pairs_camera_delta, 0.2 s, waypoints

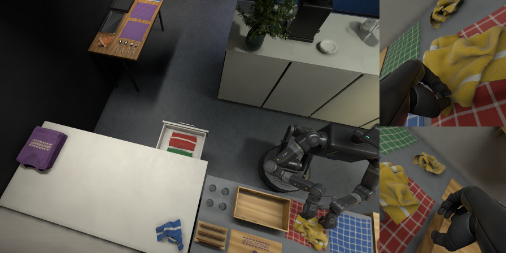R 771 562 1293, 3 42 91, -17 90 -41, 32, tips 15 23 125, 21 70 125, 4 70 125, -13 70 122, -27 72 109. L 958 698 1422, 3 39 92, 12 -92 38, 0, tips 15 -38 124, 21 -51 126, 6 -51 125, -12 -47 122, -28 -48 110. Base. Camera 2453, -4 -37 -93

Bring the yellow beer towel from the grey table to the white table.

R: position x=+0 y=+1 z=+2 rotation rx=+0.0 ry=-0.3 rz=-0.6 grip=-1 thumb thumb_x=+0 thumb_y=+0 thumb_z=+0 index index_x=+0 index_y=+0 index_z=+0 middle middle_x=+0 middle_y=+0 middle_z=+0 ring ring_x=+0 ring_y=+0 ring_z=+0 little little_x=+0 little_y=+0 little_z=+0 | L: position x=+0 y=+0 z=+0 rotation rx=+0.0 ry=+0.3 rz=-0.1 thumb thumb_x=+4 thumb_y=-34 thumb_z=-17 index index_x=-3 index_y=+21 index_z=-10 middle middle_x=-1 middle_y=+9 middle_z=-4 ring ring_x=+0 ring_y=+0 ring_z=+0 little little_x=+0 little_y=-1 little_z=+0 | base forward=+0 left=+1 turn_left=+0.0
